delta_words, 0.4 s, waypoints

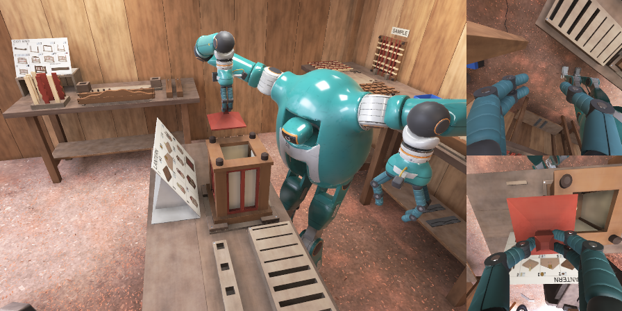R -32 419 1034, 0 100 0, 21 0 -98, 21, tips 0 -19 145, 12 20 146, -12 20 146. L 390 475 520, 1 100 0, -68 0 74, 49, tips 0 34 145, 12 -33 146, -12 -32 146. Base. Camera 766, 0 53 85, 100 1 0

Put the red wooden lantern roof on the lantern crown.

R right 40 up 10 near 115 tipaway 0 close 15t500530484i500475490m500476490 L right 0 tipaway 0 open 1t500500500i500500500m500499500 B500500500
